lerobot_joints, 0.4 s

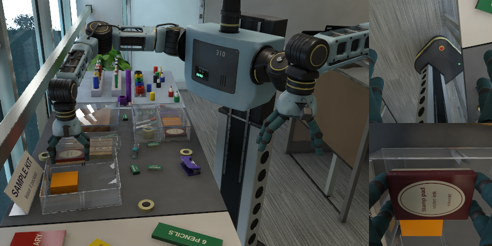R joints 97 36 -115 81 99 -71 -108, 540 -204 866, 0 0 -100, -87 49 0, 82, tips 19 -48 131, 19 50 131, -19 50 131, -19 -48 131. L joints 45 130 -33 135 -58 84 -31, 272 390 1063, 0 0 -100, 67 -74 0, 112, tips 19 66 131, 19 -66 131, -19 -66 131, -19 66 131. Torso joints 680. Base. Camera 964 740 1451, -64 -65 -42, -73 69 4
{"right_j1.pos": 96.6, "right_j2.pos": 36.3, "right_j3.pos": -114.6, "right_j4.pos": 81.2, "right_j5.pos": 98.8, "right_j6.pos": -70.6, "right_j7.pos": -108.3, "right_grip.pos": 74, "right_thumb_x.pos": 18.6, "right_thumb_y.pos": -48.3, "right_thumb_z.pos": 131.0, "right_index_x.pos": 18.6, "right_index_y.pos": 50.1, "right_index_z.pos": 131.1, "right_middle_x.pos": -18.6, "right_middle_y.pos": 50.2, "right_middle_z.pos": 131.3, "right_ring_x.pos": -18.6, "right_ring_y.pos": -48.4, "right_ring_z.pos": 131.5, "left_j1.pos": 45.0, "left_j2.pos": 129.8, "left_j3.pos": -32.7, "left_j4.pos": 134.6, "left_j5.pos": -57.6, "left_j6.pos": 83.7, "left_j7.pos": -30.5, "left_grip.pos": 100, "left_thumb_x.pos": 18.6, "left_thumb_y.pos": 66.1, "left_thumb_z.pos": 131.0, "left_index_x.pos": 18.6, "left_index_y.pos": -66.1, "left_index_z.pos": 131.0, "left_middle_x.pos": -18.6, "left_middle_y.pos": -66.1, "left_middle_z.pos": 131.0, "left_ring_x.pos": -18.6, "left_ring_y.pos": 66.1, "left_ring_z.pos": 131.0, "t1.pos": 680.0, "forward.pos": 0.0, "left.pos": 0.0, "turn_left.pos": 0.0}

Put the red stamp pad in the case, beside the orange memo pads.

{"right_j1.pos": 94.2, "right_j2.pos": 35.6, "right_j3.pos": -114.9, "right_j4.pos": 79.7, "right_j5.pos": 97.8, "right_j6.pos": -68.3, "right_j7.pos": -108.7, "right_grip.pos": 61, "right_thumb_x.pos": 18.6, "right_thumb_y.pos": -36.3, "right_thumb_z.pos": 131.6, "right_index_x.pos": 18.6, "right_index_y.pos": 30.7, "right_index_z.pos": 131.7, "right_middle_x.pos": -18.6, "right_middle_y.pos": 31.9, "right_middle_z.pos": 132.0, "right_ring_x.pos": -18.6, "right_ring_y.pos": -31.4, "right_ring_z.pos": 131.7, "left_j1.pos": 45.0, "left_j2.pos": 129.7, "left_j3.pos": -32.7, "left_j4.pos": 134.6, "left_j5.pos": -57.6, "left_j6.pos": 83.7, "left_j7.pos": -30.5, "left_grip.pos": 100, "left_thumb_x.pos": 18.6, "left_thumb_y.pos": 66.1, "left_thumb_z.pos": 131.0, "left_index_x.pos": 18.6, "left_index_y.pos": -66.1, "left_index_z.pos": 131.0, "left_middle_x.pos": -18.6, "left_middle_y.pos": -66.1, "left_middle_z.pos": 131.0, "left_ring_x.pos": -18.6, "left_ring_y.pos": 66.1, "left_ring_z.pos": 131.0, "t1.pos": 680.0, "forward.pos": -0.1, "left.pos": 0.1, "turn_left.pos": 0.0}
